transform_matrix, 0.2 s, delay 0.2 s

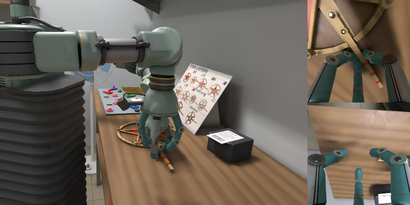R 586 -269 150, 0 0 -100, 0 100 0, 53, tips 0 -35 147, 30 17 147, -30 17 147. L 557 -24 13, 12 4 -99, 88 45 12, 7, tips 0 17 147, 6 -6 143, -6 -6 143. Base. Camera 657 -794 418, -16 95 -28, 98 18 6
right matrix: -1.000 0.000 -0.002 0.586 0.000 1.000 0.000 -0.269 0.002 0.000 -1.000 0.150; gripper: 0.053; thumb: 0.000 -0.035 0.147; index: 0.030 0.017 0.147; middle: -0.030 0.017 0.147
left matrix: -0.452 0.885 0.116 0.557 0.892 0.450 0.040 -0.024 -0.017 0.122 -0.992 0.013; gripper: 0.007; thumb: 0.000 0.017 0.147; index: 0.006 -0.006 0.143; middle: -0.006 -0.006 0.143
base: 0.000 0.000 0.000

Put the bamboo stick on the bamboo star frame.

right matrix: -1.000 0.000 -0.002 0.586 0.000 1.000 -0.001 -0.269 0.002 -0.001 -1.000 0.150; gripper: 0.054; index: 0.030 0.018 0.147; middle: -0.030 0.018 0.147
left matrix: -0.444 0.889 0.115 0.557 0.896 0.442 0.040 -0.024 -0.016 0.121 -0.993 0.016; gripper: 0.038; thumb: 0.000 0.027 0.146; index: 0.024 -0.013 0.146; middle: -0.025 -0.013 0.146
